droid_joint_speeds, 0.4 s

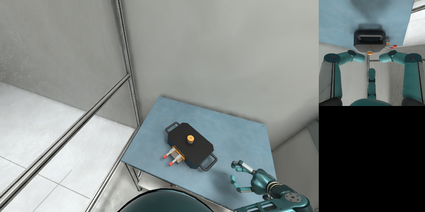R joints 71 22 91 40 -92 -154, 366 -309 170, 52 61 -59, -45 79 42, 38, tips 0 -27 137, 24 14 136, -24 14 137. Torso joints 736. Base. Head 7 46. Camera 110 10 832, 69 9 -72, 12 -99 0

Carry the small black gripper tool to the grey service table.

done
